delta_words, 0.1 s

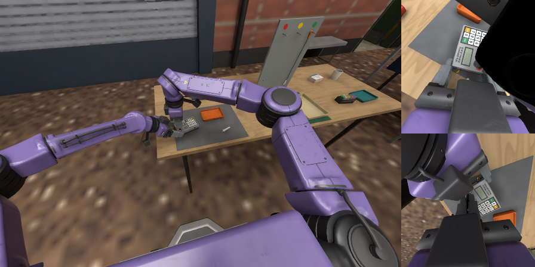R -99 455 422, 0 100 0, -9 0 100, 8. L -118 502 437, 61 68 41, 56 0 -83, 71. Camera 1347, 0 78 63, 100 0 0

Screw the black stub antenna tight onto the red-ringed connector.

R down 1 cw 33 close 2 L up 1 tipaway 0 close 10
